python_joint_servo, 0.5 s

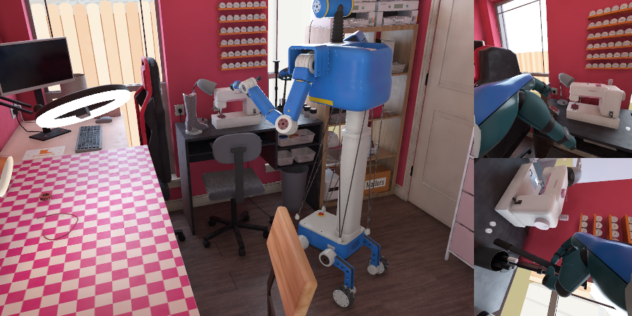R joints 62 71 -74 100 25 -52 26, 688 -348 176, 38 -61 -70, 86 51 2, 2, tips 18 33 107, 19 56 108, 7 45 63. L joints -2 23 13 127 49 -57 27, 539 241 213, 42 -63 -65, -90 -24 -35, 96, tips 15 12 123, 21 -106 124, 4 -106 125. Torso joints 781. Base. Camera -1125 1826 736, 68 -62 -38, -68 -73 -3
right.servo_j([1.086, 1.232, -1.297, 1.744, 0.436, -0.908, 0.460])
right.gripper.move(0.002)
right.move_thumb(0.018, 0.033, 0.107)
right.move_index(0.019, 0.056, 0.108)
right.move_middle(0.007, 0.045, 0.063)
left.servo_j([-0.036, 0.393, 0.227, 2.211, 0.858, -0.996, 0.478])
left.gripper.move(0.096)
left.move_thumb(0.015, 0.012, 0.123)
left.move_index(0.021, -0.106, 0.124)
left.move_middle(0.004, -0.106, 0.125)
torso.move(0.781)
base.move(0.000, 0.000, 0.000)

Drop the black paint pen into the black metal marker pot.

right.servo_j([1.141, 1.086, -1.380, 1.415, 0.296, -0.809, 0.353])
right.gripper.move(0.000)
right.move_thumb(0.018, 0.039, 0.103)
right.move_index(0.021, 0.046, 0.102)
left.servo_j([-0.037, 0.394, 0.229, 2.213, 0.859, -0.997, 0.479])
